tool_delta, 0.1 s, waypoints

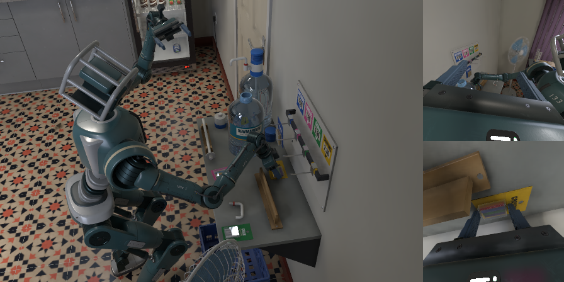R 218 1245 1251, 45 89 5, -10 0 100, 62. L -182 744 1514, 48 7 -88, -86 22 -45, 110. Base. Camera 1264, -3 65 76, 100 5 0

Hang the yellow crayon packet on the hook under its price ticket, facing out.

R501500500500500501497 L500500500 B500500500
